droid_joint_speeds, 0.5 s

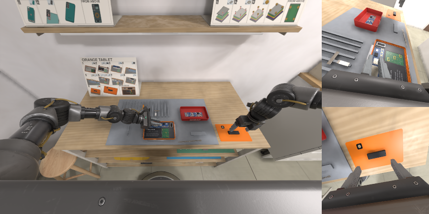R joints 98 66 -124 109 -64 -5 -50, 415 -472 79, 0 0 -100, 1 -100 0, 86. L joints 66 32 -111 94 -5 6 -123, 487 16 35, 9 -85 -52, -99 -10 -1, 17. Torso joints 780. Base. Head 0 52. Camera 126 0 668, 61 0 -79, 0 -100 0

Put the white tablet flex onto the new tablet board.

[0.00, 0.00, 0.00, -0.01, 0.00, 0.00, 0.00, 0.22, 0.13, -0.18, 0.15, 0.40, -0.64, -1.50, 1.32, 0.85, 0.001, 0.000, 0.000, 0.000, 0.00, 0.00]
